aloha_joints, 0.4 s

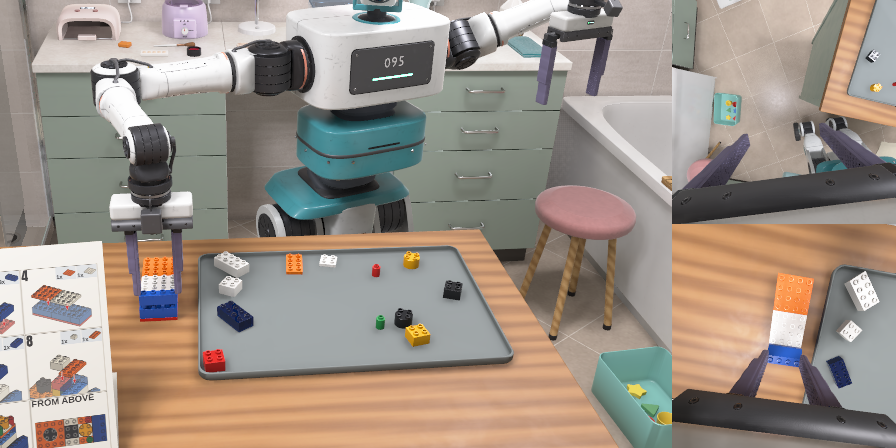R joints 90 94 -89 91 -90 90 -163, 352 -589 64, 3 0 -100, 35 94 1, 56. L joints 139 58 -104 106 -58 109 -129, 364 288 297, 0 0 -100, 0 -100 0, 128. Torso joints 342. Base. Camera 1511 -936 838, -75 45 -48, 49 87 5
[2.418, 1.015, -1.819, 1.859, -1.004, 1.900, -2.258, 1.00, 1.573, 1.646, -1.553, 1.591, -1.573, 1.564, -2.843, 0.44, 0.342, 0.000, 0.000, 0.000]

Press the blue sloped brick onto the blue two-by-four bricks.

[2.417, 1.015, -1.819, 1.859, -1.004, 1.899, -2.257, 1.00, 1.561, 1.651, -1.562, 1.594, -1.573, 1.540, -2.843, 0.36, 0.342, 0.000, 0.000, 0.000]
